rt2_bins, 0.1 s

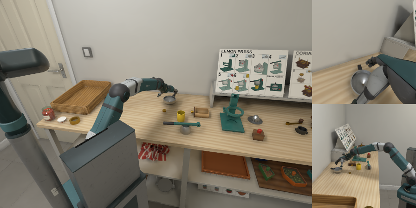R 208 -732 79, 47 -24 -85, -44 -90 1, 96, tips 15 -22 117, 21 116 118, 4 116 120. Base. Camera -529 183 725, 58 -62 -53, -74 -67 -3

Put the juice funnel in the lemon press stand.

0 125 124 123 128 126 125 0 128 128 128 128 128 128 128 128 128 128 128 128
